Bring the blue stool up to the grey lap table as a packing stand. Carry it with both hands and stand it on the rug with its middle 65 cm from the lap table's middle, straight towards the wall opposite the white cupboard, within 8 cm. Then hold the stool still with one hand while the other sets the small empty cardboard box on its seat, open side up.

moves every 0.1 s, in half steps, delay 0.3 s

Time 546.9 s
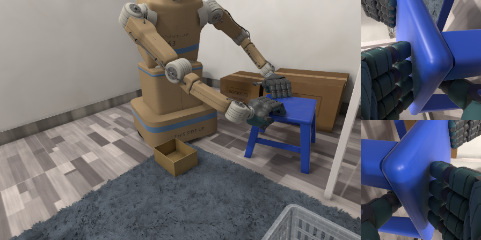C525 R605617496580532551529405513029t500468681i543523684m514523684r486523684l457523684e492557506 L630614539497536407506593536025t500527678i543477683m514477683r486477683l457477683e599539659

R476470485498502499500t500521493i500491497m500491497r500491497l500491497 L481472484503502499500
R462456473498504499500t500529489i500488496m500488496r500489496l500489496 L470458471503504499500
R448444466498506499500r500489496l500489496 L460448459500508500500
R434436459497510501500 L453442448498512499500
R424438456496514503500r500489496l500489496 L446442443498514499500
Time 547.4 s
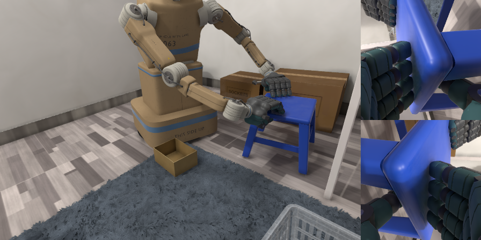C525 R599612492581532549529405513026t500470680i543521683m514521683r486521683l457521683e485565510 L626609535496537407505593537025t500528679i543478683m514478683r486478683l457478683e601536658

R419442456497514501500 L444444439500516500500
R416446458497514501500 L441448440500518500500
R412450461496516503500 L437454438498520499500
R410452460495518502500 L436458437498520499500
R409458462496516500500 L432462435501520498500
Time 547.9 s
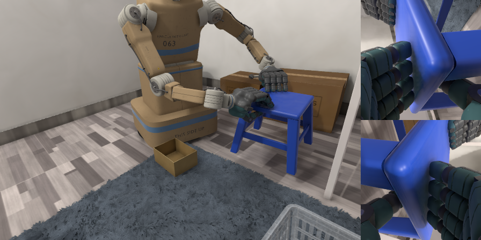C525 R579597480586534538532406511025t500470680i543521683m514521683r486521683l457521683e467577517 L612596519483535408508594534025t500528679i543478682m514478682r486478682l457478682e606537653

R407462463497516501500 L429466436501520498500
R406464464497516501500 L427468437500520500500
R406466464497516501500 L425470436501520498500
R404470464497516501500 L422474437501518498500
R404472464497516501500 L421476436501518498500
